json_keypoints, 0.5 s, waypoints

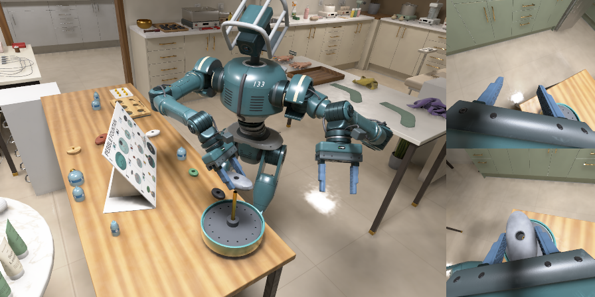R 524 159 242, 7 67 -74, 100 -10 0, 57. L 511 443 320, 61 26 -74, 39 -92 0, 70. Base. Camera 1190 418 820, -76 -35 -55, -45 89 5
{"right": {"points": [516.2, 78.5, 330.6, 485.8, 162.3, 241.5, 562.6, 154.8, 241.7]}, "left": {"points": [437.6, 411.8, 409.6, 528.9, 402.0, 320.2, 493.7, 484.9, 320.6]}, "base": [0.0, 0.0, 0.000]}

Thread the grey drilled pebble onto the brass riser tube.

{"right": {"points": [518.9, 76.9, 316.2, 493.2, 160.3, 227.2, 560.2, 154.0, 227.5]}, "left": {"points": [437.2, 411.6, 409.7, 528.6, 401.8, 320.3, 493.4, 484.7, 320.7]}, "base": [0.2, 0.3, 0.000]}
